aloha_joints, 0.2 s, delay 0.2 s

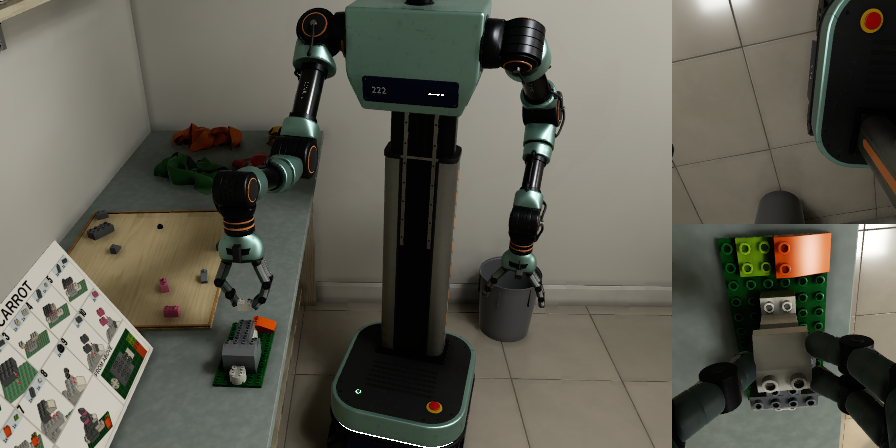R joints 37 0 70 3 -99 -102, 626 -219 913, 13 6 -99, -23 97 3, 25, tips 0 -22 145, 12 20 147, -12 20 146. L joints -52 13 102 10 -50 93, 63 301 639, 0 0 -100, 0 -100 0, 126, tips 0 75 145, 12 -74 147, -12 -74 147. Torso joints 767. Base. Camera 1591 286 1681, -83 -27 -49, -30 95 -2
[-0.900, 0.222, 1.777, 0.182, -0.875, 1.625, 1.00, 0.000, 0.075, 0.145, 0.012, -0.074, 0.147, -0.012, -0.074, 0.147, 0.651, -0.008, 1.216, 0.056, -1.736, -1.782, 0.20, 0.000, -0.022, 0.145, 0.012, 0.020, 0.147, -0.012, 0.020, 0.146, 0.767, 0.000, 0.000, 0.000]

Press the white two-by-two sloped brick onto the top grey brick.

[-0.902, 0.222, 1.777, 0.182, -0.874, 1.626, 1.00, 0.000, 0.075, 0.145, 0.012, -0.074, 0.147, -0.012, -0.074, 0.147, 0.648, -0.008, 1.224, 0.057, -1.741, -1.782, 0.08, 0.000, 0.003, 0.134, 0.012, -0.001, 0.139, -0.012, 0.001, 0.138, 0.767, 0.002, 0.000, 0.000]
